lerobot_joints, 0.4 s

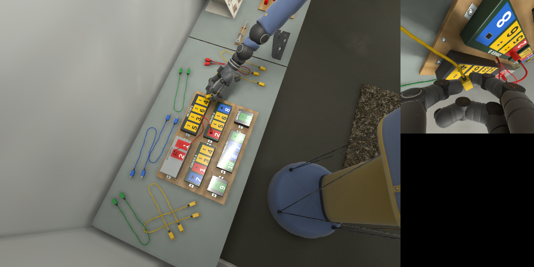R joints 67 73 -111 103 1 3 12, 735 -422 946, 60 51 -61, -28 85 44, 0, tips 0 -18 166, 15 11 175, -15 -26 118. Torso joints 940. Base. Camera 703 134 2005, 6 -32 -95, -100 -4 -5
{"j1.pos": 66.6, "j2.pos": 73.3, "j3.pos": -111.0, "j4.pos": 102.5, "j5.pos": 1.2, "j6.pos": 2.5, "j7.pos": 12.2, "grip.pos": 0, "thumb_x.pos": 0.0, "thumb_y.pos": -18.1, "thumb_z.pos": 165.6, "index_x.pos": 15.2, "index_y.pos": 11.1, "index_z.pos": 175.3, "middle_x.pos": -15.2, "middle_y.pos": -25.8, "middle_z.pos": 118.3, "t1.pos": 939.8, "forward.pos": 0.0, "left.pos": 0.0, "turn_left.pos": 0.0}

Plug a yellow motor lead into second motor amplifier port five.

{"j1.pos": 66.6, "j2.pos": 75.3, "j3.pos": -107.1, "j4.pos": 105.6, "j5.pos": -2.8, "j6.pos": 3.0, "j7.pos": 34.4, "grip.pos": 0, "thumb_x.pos": 0.0, "thumb_y.pos": -14.3, "thumb_z.pos": 163.9, "index_x.pos": 15.2, "index_y.pos": 2.4, "index_z.pos": 171.5, "middle_x.pos": -15.2, "middle_y.pos": -25.0, "middle_z.pos": 118.2, "t1.pos": 939.8, "forward.pos": 0.0, "left.pos": 0.0, "turn_left.pos": 0.0}
